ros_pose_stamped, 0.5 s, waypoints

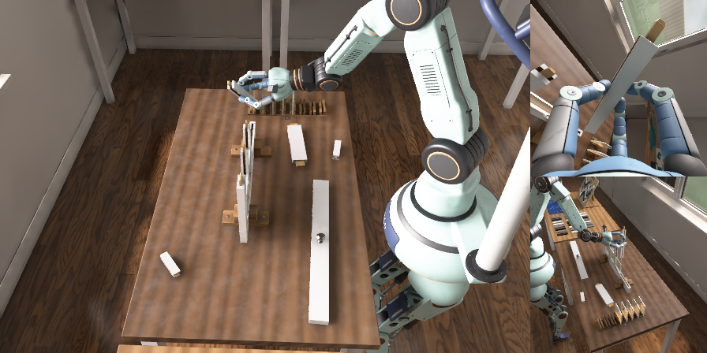R 514 -272 322, 94 -10 -33, 10 -84 54, 21, tips 0 -21 147, 14 10 145, -14 10 146. Base. Camera 414 805 1097, 2 -69 -72, -100 -3 0
pose: {position: {x: 0.5138, y: -0.2720, z: 0.3216}, orientation: {x: 0.789, y: 0.201, z: 0.544, w: 0.203}}
gripper: {position: 0.0213}
thumb: {thumb_x: 0.0000, thumb_y: -0.0209, thumb_z: 0.1468}
index: {index_x: 0.0139, index_y: 0.0103, index_z: 0.1455}
middle: {middle_x: -0.0143, middle_y: 0.0105, middle_z: 0.1460}
base: {forward: 0.0000, left: 0.0000, turn_left: 0.000}

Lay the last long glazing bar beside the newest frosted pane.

pose: {position: {x: 0.4982, y: -0.3274, z: 0.2424}, orientation: {x: 0.735, y: 0.025, z: 0.678, w: 0.024}}
gripper: {position: 0.0060}
thumb: {thumb_x: 0.0000, thumb_y: -0.0056, thumb_z: 0.1397}
index: {index_x: 0.0125, index_y: 0.0003, index_z: 0.1426}
middle: {middle_x: -0.0107, middle_y: 0.0004, middle_z: 0.1422}
